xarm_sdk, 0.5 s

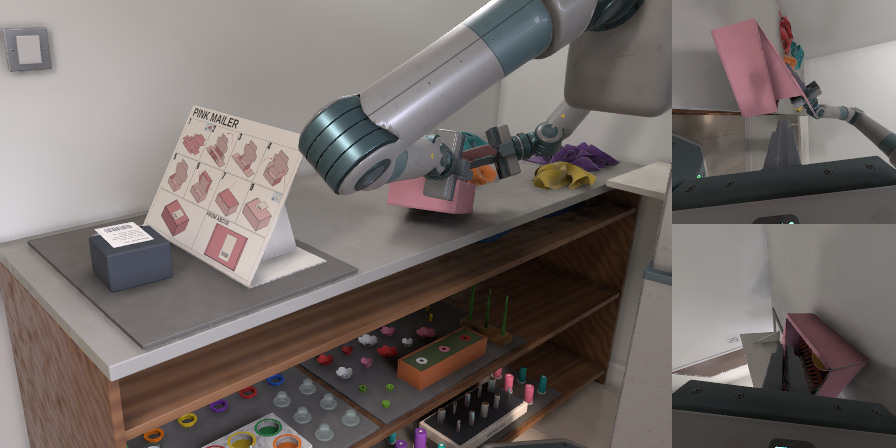R 477 -188 954, 69 67 -26, -46 13 -88, 6. L 326 32 1010, 12 -93 -36, 5 -35 93, 0. Base. Camera -246 1227 1381, 57 -74 -35, -79 -61 2
right.set_servo_cartesian([477.5, -187.9, 953.6, -106.5, 23.3, -52.4])
right.set_gripper_position(39)
left.set_servo_cartesian([325.6, 32.0, 1010.5, 110.9, 0.1, 7.2])
left.set_gripper_position(0)
base.move(0.0, 0.0, 0.0)

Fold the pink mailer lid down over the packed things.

right.set_servo_cartesian([477.9, -188.2, 952.9, -106.4, 23.7, -52.4])
right.set_gripper_position(0)
left.set_servo_cartesian([329.3, -10.1, 953.5, 112.3, 0.2, 15.4])
base.move(0.1, 0.0, 0.0)
